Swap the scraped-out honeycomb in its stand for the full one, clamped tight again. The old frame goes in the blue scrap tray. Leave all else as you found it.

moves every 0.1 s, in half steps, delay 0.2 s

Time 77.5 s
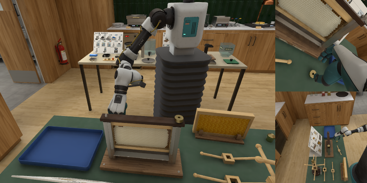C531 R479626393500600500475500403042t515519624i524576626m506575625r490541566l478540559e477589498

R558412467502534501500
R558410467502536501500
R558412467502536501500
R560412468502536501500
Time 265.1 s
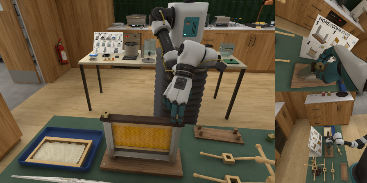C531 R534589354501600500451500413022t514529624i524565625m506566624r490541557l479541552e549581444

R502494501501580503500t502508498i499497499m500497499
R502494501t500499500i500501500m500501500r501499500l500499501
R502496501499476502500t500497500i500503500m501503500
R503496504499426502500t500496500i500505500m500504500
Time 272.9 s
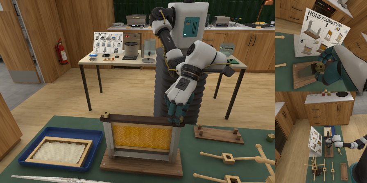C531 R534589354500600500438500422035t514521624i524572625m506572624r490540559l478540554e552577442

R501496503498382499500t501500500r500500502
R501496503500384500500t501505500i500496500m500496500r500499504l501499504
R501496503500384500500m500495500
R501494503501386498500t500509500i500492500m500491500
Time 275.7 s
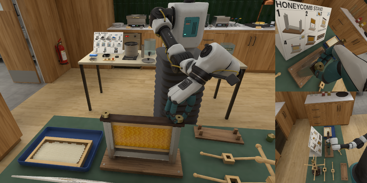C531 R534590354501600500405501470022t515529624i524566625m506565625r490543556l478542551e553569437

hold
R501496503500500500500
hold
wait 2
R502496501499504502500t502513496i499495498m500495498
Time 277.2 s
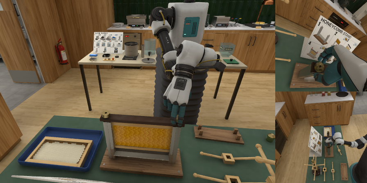C531 R534589354501600500455501411037t515521624i524573625m506573625r490542557l478542553e546582445

R501496503499384497500r500499504
R501496503501382498500t500509500i500492500m500492500
R501496503501384498500t500501500i500500501m500500501
R503494504501388498500t500507499i499498500m500498500r500500499l500501499
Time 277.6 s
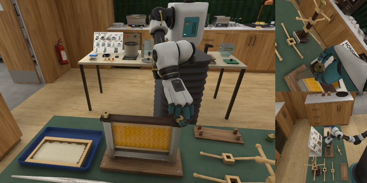C531 R534590354499600500546500411033t515523624i524571625m506571625r490540565l479539559e529581442

R503494504499424497500t501514496i499496499m500495498r500500497l501500498
R503494504499472497500t501523493i499489497m499489496l501500497
R503496504501534498500r500500497l501500497
R505496503502584501500i499490497r500500497
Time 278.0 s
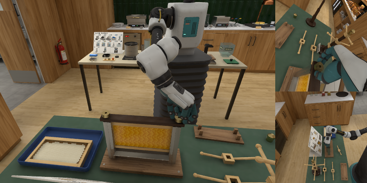C531 R533589354500600499593500464025t516527624i523568625m506567625r490540565l479539558e521569433

R505496503500612500500m500492497r500500497l500500498
R505496503500616500500t503521494r500500497l500500498
R506496501501618498500l500501498
R504496500500618500500t505521494r500501497l500501498
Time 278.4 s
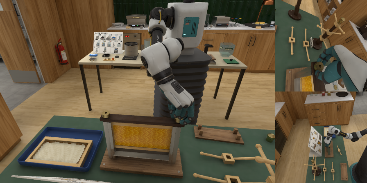C531 R533589354500600500568500426022t514529624i524566625m505565624r490540561l479539555e524578439

R504496500500620500500
R504496500500618500500
R504496500499620502500t506521493r499501499l500501499
R504496500501618503500
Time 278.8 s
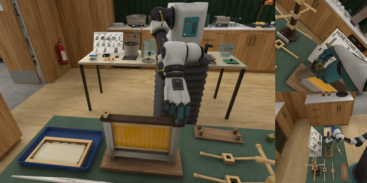C531 R533590354501600500491500400022t514529624i524566624m506565624r490541558l479540553e541583445

R505496498501618503500
R505496498499610502500t505518494i498492498m500494498r500501499l500501499
R503496499499578502500t502508498i499497499m500497499
R503496499499534502500t500499500i500501500m500501500r500499500l500499500
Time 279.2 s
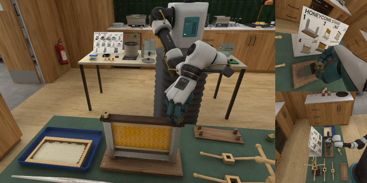C531 R534590354501600500420501440022t514529624i524566625m506565624r490541557l478541552e552576441

R503496499500476500500t500497500i501503500m500502500r500499501l500499501
R502496501500426500500t501496500i501505500m500504500
R501496503499396502500t501492500i500507500m500507500r500500502l501499503
R500496504497386501500t501494500i500504500m501507500r500501504l501499504
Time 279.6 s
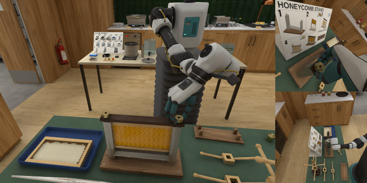C531 R534590354501600500407501463026t513526624i524568625m505567624r490541557l478541552e553571438

R500496504497386501500m501504501r500500504l501499503
R500496504500384500500i500500501
R501496503500382500500r500500502l500500502
R502496501500384500500t500502500i500499500m500498500r500499505l500500504
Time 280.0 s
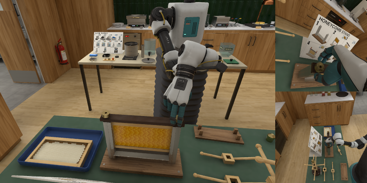C531 R534590354501600500460500408039t514520624i524573625m506574625r490541561l478540555e547582445

R502496501500384500500t501503500i499499500
R501496503500384500500t500501500i500498500
R500496504501382498500t500511500i500489500m500488500
R501496503501386498500t500502500i500499500m500499500
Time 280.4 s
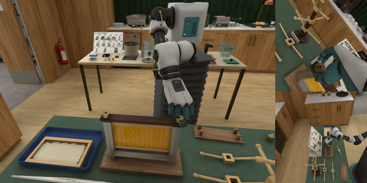C531 R534590354499600500542500409037t515521624i524573625m506573625r490540565l478539559e530581442

R501494503501418498500t501510498i499496499m500495498r500501498l501500499
R501494503501462498500t501516495i499494498m500495497r500500497l501500497
Rt502521493i499490497m500491496r500500497
Rm500493498r500500497l501500497
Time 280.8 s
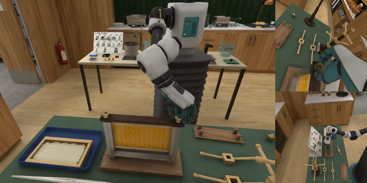C531 R533590354499600500593500463028t515526624i524568625m506568625r490540566l479540559e521569433

Rt501520494i499490497m499492497r500500497
R504494502500502500500t502526491i498487496m499489496r500500497l500500498
R504494502500504500500t502527490r500500497l500500498
R504494502500522500500t502528490i498486496m500488496l500500498
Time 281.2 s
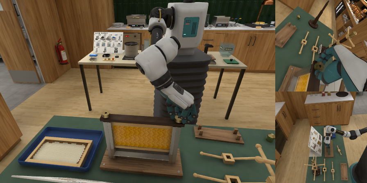C531 R533590354500600500594500467022t516529623i524566625m506565624r490540562l479540556e520568432

R504494502500548500500r500501497l500501498
R504496502500564500500
R504496502500568500500
R504496502500568500500t505529489r499501499l500501498
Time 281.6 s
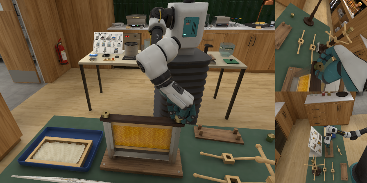C531 R533589354500600500587500451021t515529624i524565625m506565624r490540559l479540553e521572435

R504496502500568500500
R504496502499570502500
R504496502499570502500t507529489m499487495r500502499
R502496501499556502500
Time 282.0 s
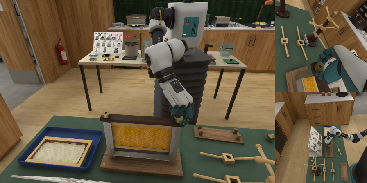C531 R533590354501600500555500417021t513529624i524564625m506565624r490541557l478541551e526580441

R502496501500540500500t510529489
R500496500500528500500
R500496500499526502500
R500496500499526502500t513529488
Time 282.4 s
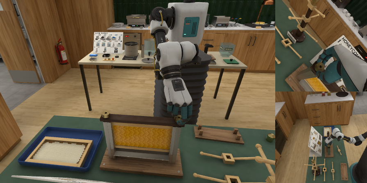C531 R534590354501600500520500402020t510529623i524564625m506565625r490543556l478542551e535583444

R502496501500496500500
hold
Rt514529488m500486494
hold
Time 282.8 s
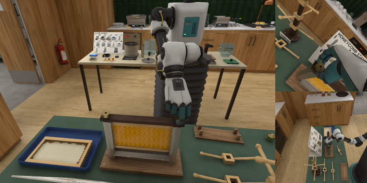C531 R534590354501600500510500401020t510529623i524564625m506565625r490543556l478542551e537583444

R504496502
Rt509523492i498490497m499490496
Rt503508498i499497499m500496499
Rt500499500i500501500m500501500
Rt500497500i500503500m500503500
R501494503500500500500t501496500i500505500m500505500
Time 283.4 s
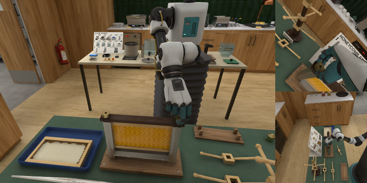C531 R534590354501600500514500401022t512528624i524564625m506565625r490543556l478542551e536583444

R501488503t503491500i500511500m500511500r500498504l500499504
R501478503i500508500m500507500r500499503l500499503
R501466503500502500500t502495501r500498507l501498505
R501460503i499501501r500500504l500500503
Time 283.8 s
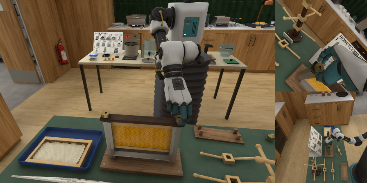C531 R534588354501600500514500401037t513521624i525573625m506574625r490542558l478541553e536583444

R503470504r500500504l500500503
Rt501501500r500500502l500500503
Rm500500501r500500502l500500502
hold
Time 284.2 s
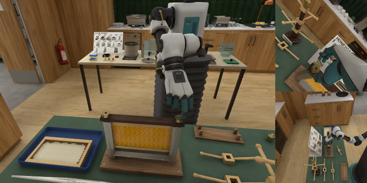C531 R534582354501600500513500401043t514517625i524575626m506575625r490541563l478540557e536580441

Rr500499501l501500501
Rr500499501
hold
R502498505l500499501
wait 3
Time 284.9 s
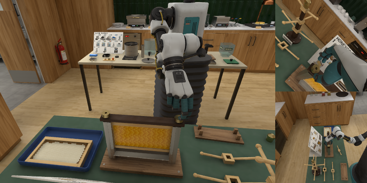C531 R534583354501600500513500401042t515518624i524575626m506575626r490540566l479539559e536581441

R498474508499504493500t500491500i500509500m500509500
R491456518500508482500
R476458542501512473500
R464472565501514469500
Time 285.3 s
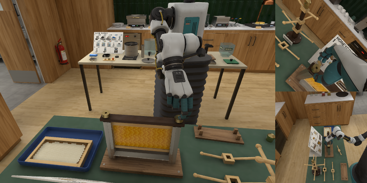C531 R534581355503600500512500401045t515517624i524577626m506577626r490540566l478539560e536580441

R456480579501516464500
R457480581499518463500
R462482577500516466500
R465482570502514467500
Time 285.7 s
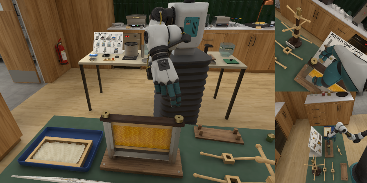C531 R528575366524597498502498400059t515510624i524584626m506584626r490540566l478539560e520585447

R473484560503510472500
R481488549502508479500
R490492531501506485500
hold
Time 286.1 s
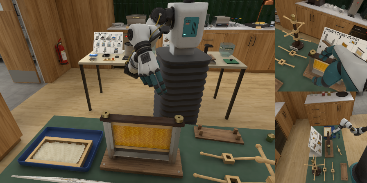C531 R520572380544590495491499400059t515509624i524584626m506584626r490540566l478539560e489586463

hold
hold
hold
hold
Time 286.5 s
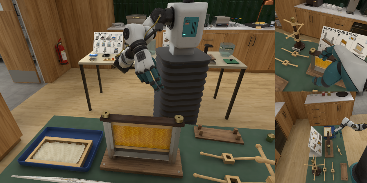C531 R519571384550587494488500401059t515509624i524584626m506584626r490540566l478539560e478581470

hold
hold
hold
hold
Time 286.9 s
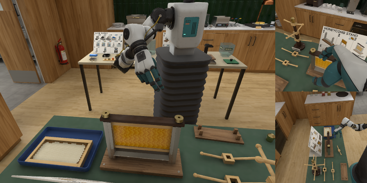C531 R519571384550587494488500401059t515509624i524584626m506584626r490540566l478539560e477581470

hold
hold
hold
hold
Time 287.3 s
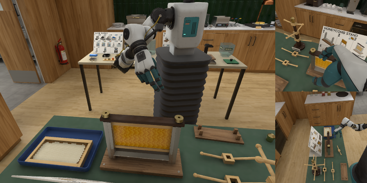C531 R519571384550587494488500401059t515509624i524584626m506584626r490540566l478539560e477581470

hold
hold
hold
hold
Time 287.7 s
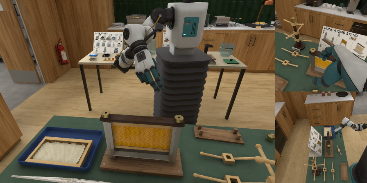C531 R519571384550587494488500401059t515509624i524584626m506584626r490540566l478539560e477581470

done
